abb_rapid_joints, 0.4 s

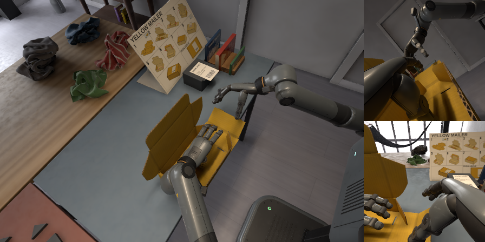R joints -12 24 -10 135 23 -63 51, 499 -175 115, 21 59 -78, 96 -26 6, 89, tips 17 -6 124, 28 98 126, 6 100 124, -17 100 121. L joints 24 35 -34 101 104 -56 -65, 489 -22 53, -1 -57 -82, 1 82 -57, 96, tips 19 32 112, 31 -119 115, 6 -120 116, -19 -120 113. Torso joints 662. Base. Camera 328 303 794, 36 -42 -83, -84 -53 -10
T_ROB_R: MoveAbsJ [-11.7,24.2,-10.5,135.4,23.3,-62.5,51.1], vmax, fine, tool0;
T_ROB_R: g_MoveTo 88.7;
T_ROB_R: Set_thumb [16.8,-6.2,123.9];
T_ROB_R: Set_index [28.3,98.4,125.9];
T_ROB_R: Set_middle [5.6,99.5,124.5];
T_ROB_R: Set_ring [-17.4,100.1,121.0];
T_ROB_L: MoveAbsJ [23.9,35.4,-33.7,101.2,103.5,-55.9,-64.5], vmax, fine, tool0;
T_ROB_L: g_MoveTo 96.0;
T_ROB_L: Set_thumb [18.6,32.2,112.0];
T_ROB_L: Set_index [30.5,-118.8,115.2];
T_ROB_L: Set_middle [5.6,-120.1,116.4];
T_ROB_L: Set_ring [-19.3,-119.8,112.6];
Set_torso [661.9];
Set_base [0.0,0.0,0.0];

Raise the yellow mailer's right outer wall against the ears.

T_ROB_R: MoveAbsJ [-4.1,27.7,-19.4,135.3,14.5,-74.0,51.8], vmax, fine, tool0;
T_ROB_R: g_MoveTo 88.9;
T_ROB_R: Set_thumb [16.9,-6.3,123.5];
T_ROB_R: Set_index [28.2,98.9,124.6];
T_ROB_R: Set_middle [5.6,99.8,124.5];
T_ROB_R: Set_ring [-17.5,100.3,121.2];
T_ROB_L: MoveAbsJ [24.1,37.2,-33.6,101.9,102.7,-56.8,-63.4], vmax, fine, tool0;
T_ROB_L: Set_thumb [16.6,28.3,113.9];
T_ROB_L: Set_index [30.4,-118.9,115.1];
T_ROB_L: Set_middle [5.6,-119.7,116.9];
T_ROB_L: Set_ring [-19.3,-119.7,112.7];
